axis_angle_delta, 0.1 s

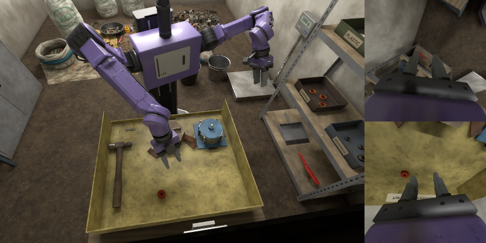R 594 -222 108, 40 4 -92, -10 100 0, 41. L 457 296 187, 42 5 -91, -91 6 -42, 35. Base. Camera 835 -302 756, -50 25 -83, 45 89 0

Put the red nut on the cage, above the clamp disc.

right position: 2.3 -5.4 -1.2; rotation: 0.00 -0.10 -0.99 7.5
left position: 0.0 0.0 0.0
base: 0.0 0.0 0.0
